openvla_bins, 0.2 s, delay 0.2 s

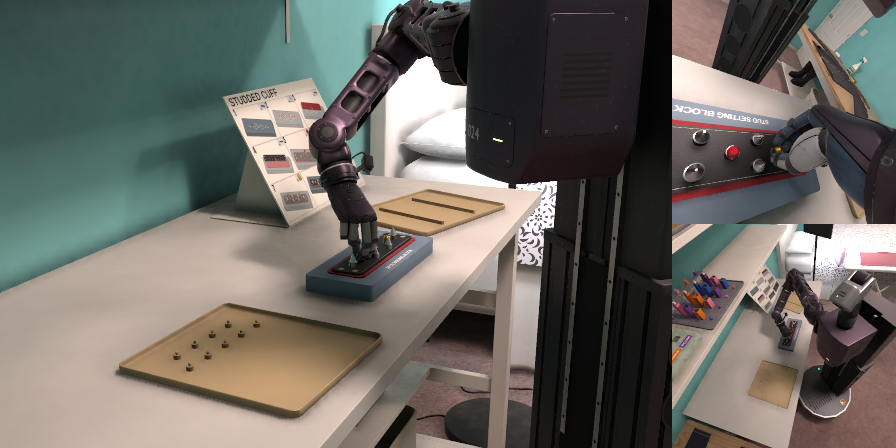R 41 47 1378, 0 96 28, 47 25 -85, 8, tips 12 28 104, 20 49 105, 5 49 106, -8 35 50, -18 34 45. Base. Camera 475, 0 -96 -27

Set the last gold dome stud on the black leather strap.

128 128 128 128 128 128 33 128 125 129 128 131 129 128 131 129 128 128 128 128 128 128 128 128 128
